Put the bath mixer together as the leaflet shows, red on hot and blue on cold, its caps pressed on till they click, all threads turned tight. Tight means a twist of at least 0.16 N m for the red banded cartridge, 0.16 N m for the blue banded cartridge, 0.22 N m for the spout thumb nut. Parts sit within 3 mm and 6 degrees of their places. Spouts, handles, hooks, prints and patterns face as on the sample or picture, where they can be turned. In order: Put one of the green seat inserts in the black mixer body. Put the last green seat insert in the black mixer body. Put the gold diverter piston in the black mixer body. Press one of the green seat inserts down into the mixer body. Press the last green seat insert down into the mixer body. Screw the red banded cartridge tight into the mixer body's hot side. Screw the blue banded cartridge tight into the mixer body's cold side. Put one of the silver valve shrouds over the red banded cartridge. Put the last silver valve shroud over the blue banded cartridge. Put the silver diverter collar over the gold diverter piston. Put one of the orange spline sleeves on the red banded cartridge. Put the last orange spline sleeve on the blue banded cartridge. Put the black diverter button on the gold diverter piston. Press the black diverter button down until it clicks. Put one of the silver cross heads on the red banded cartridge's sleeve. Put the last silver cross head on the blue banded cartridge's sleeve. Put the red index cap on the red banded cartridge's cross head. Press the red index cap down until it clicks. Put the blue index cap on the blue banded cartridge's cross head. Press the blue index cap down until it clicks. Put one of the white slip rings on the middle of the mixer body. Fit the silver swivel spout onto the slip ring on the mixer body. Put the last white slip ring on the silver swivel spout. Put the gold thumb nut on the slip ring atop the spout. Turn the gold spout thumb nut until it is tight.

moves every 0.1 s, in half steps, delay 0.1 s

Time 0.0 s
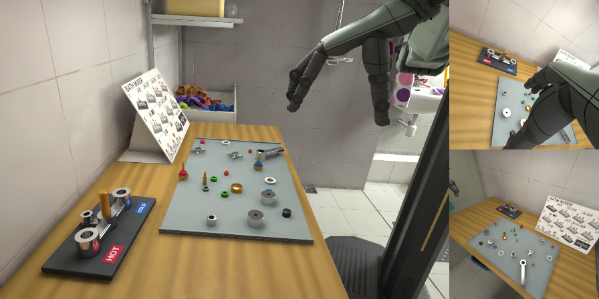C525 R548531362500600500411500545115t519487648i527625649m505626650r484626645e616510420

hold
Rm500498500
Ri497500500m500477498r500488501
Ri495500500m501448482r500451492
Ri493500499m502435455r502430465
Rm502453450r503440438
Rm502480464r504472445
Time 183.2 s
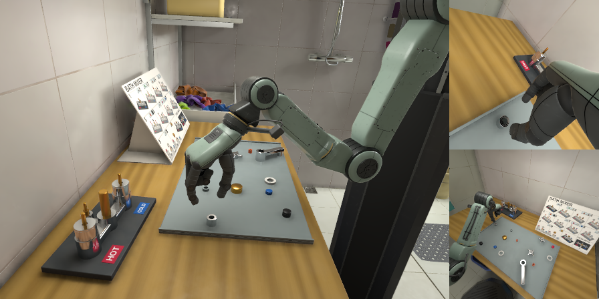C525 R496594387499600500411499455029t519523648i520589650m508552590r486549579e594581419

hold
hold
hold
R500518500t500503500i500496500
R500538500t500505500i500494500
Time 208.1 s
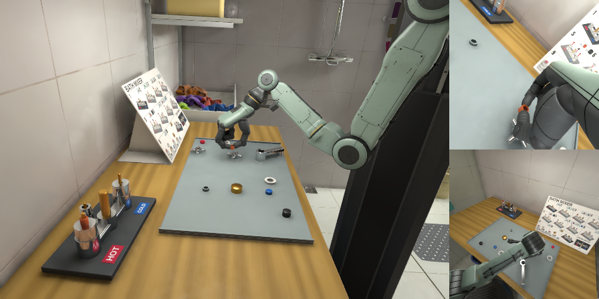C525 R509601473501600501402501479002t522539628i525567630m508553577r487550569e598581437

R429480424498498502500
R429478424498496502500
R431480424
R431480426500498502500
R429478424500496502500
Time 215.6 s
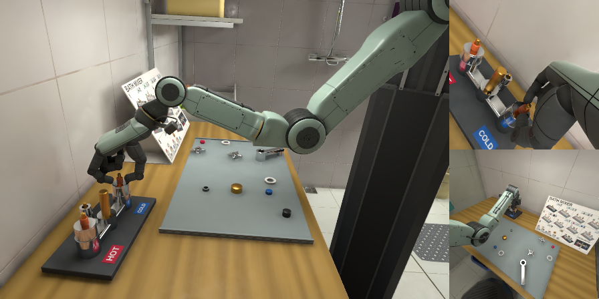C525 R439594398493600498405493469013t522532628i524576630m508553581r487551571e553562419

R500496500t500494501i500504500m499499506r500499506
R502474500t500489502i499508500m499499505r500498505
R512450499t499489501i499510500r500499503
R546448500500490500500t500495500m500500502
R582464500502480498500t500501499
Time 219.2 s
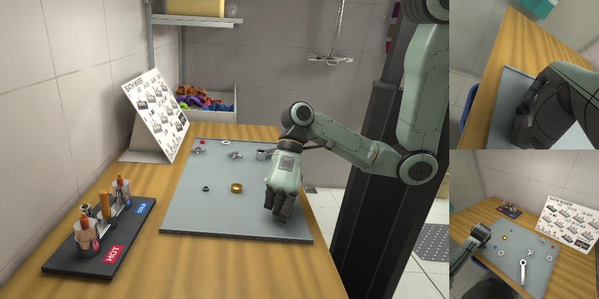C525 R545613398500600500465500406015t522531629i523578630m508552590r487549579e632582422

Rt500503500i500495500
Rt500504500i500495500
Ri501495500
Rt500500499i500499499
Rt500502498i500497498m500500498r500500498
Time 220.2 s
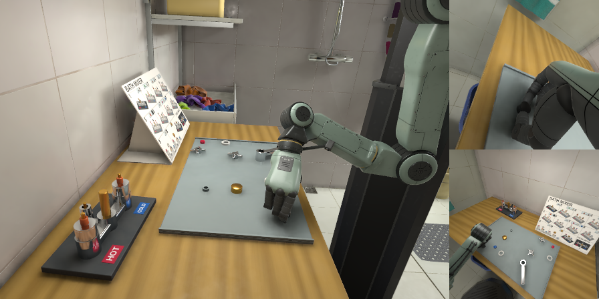C525 R544613398500600500465500406007t523537628i524572630m508553585r487549575e631582422

R429476489500508500500m500500496r500501497
R415472488500512500500
R404468487500514500500t501505498i501494497m500500496r500501497
R400466485498514502500
R400466485498514502500m500501497r500501497
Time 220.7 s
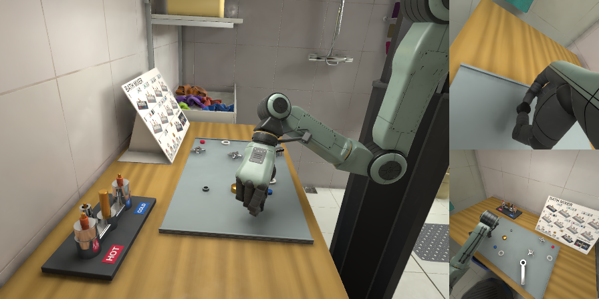C525 R526607395501600501459501409007t522536629i524572631m508553580r487550571e610583423

R402468485500514502500
R402466485500514502500
R402466485500516502500
R400466485500516502500
R400466485500514502500
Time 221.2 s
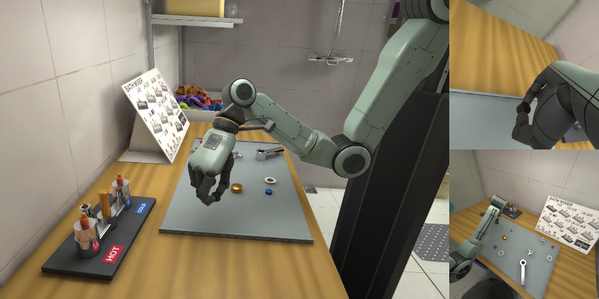C525 R496597390501600500446501416007t523536629i524572630m508554577r487551568e585578422

R402468485500514502500
R402468485500516502500
R402466485498514502500
R400466487498514502500
R400468487500516502500
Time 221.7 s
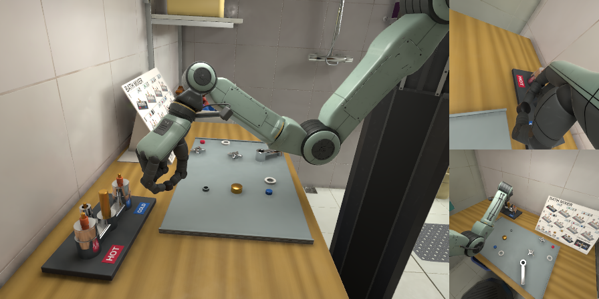C525 R469588386501600500435501424007t523536629i524572630m508554577r487551568e561567419

R402468485500516502500
R402466485500514504500
R400470487500514504500
R402480487500514502500
R416512488500514502500
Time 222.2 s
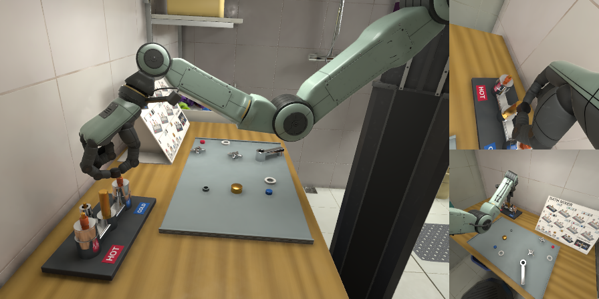C525 R444580382501600500426501433007t523536629i524572630m508554577r487551568e541550415

R435542490500514504500
R459562494500514504500
R482566498500514504500
R498560500
R502544502
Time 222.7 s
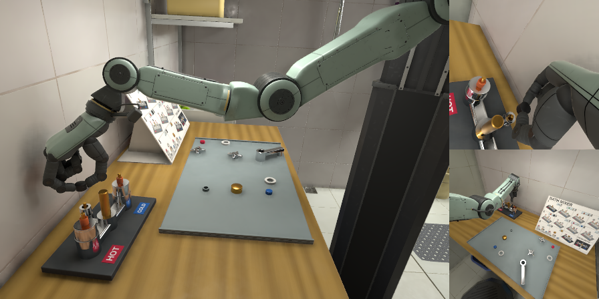C525 R426589380501600500417501444007t523536629i524572630m508554577r487551568e532539412

R502524502500502502500
hold
hold
R500504502
R502508502
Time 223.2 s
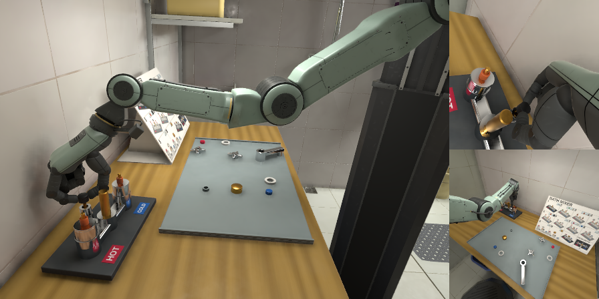C525 R426595380500600500416500446007t523536629i524572630m508554577r487551568e534541412

R502510502
R500510500
R500510500
R500510500
R500508500
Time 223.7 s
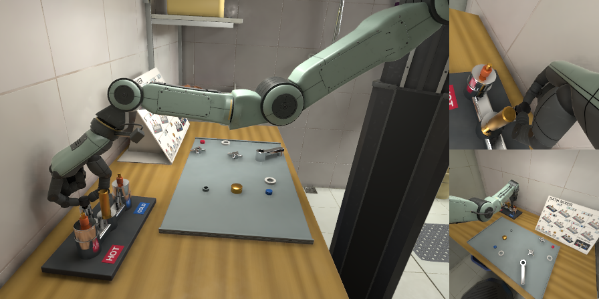C525 R426597380500600500416500446007t523536629i524572630m508554577r487551568e534541412

hold
hold
hold
Rt500502499i500497499
Rt500499500i500499500
Ri500501500
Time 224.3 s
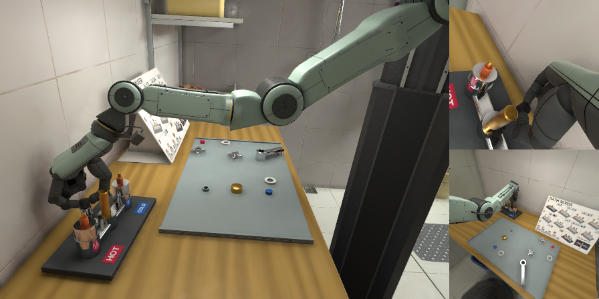C525 R426598380500600500416500446008t523536629i524572631m508554577r487551568e534541412

Rt500499500
Rt500499500i500501500
Rt500499500i500501500
Rt500494501i499505499m500500501r500500501
Rt500495499i499507499m500499506r500498506
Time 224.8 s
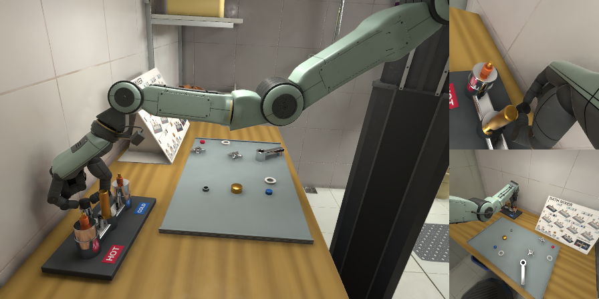C525 R426598380500600500416500446011t522534629i524574631m508554577r487551568e534541412

Rt500498500i499505500m500498509r500497507
Rt500502499m500499509r500498508
Rm500500506r500500506
Rm500501504
Rt500501500r500500502
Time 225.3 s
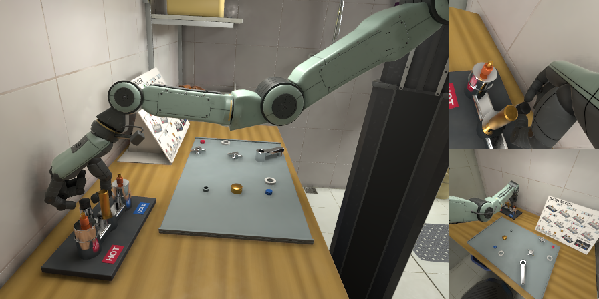C525 R426598380500600500416500446015t522532628i523580631m508552587r487548578e534541412

Rr500500501
Rm500500501r500500501
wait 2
R500486500
R502474502
R513474507
R521484514
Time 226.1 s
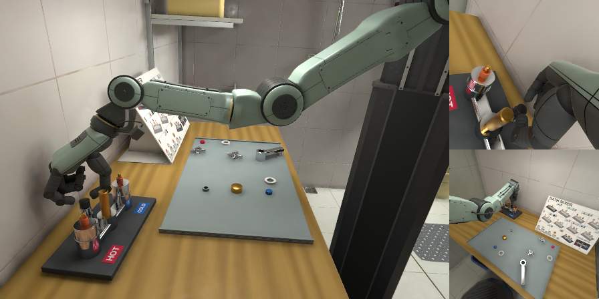C525 R426595380500600500416500446015t522532629i523580631m508552589r487548580e534541412

R519496514
R513506511
R507510505
R502510502
R502512500
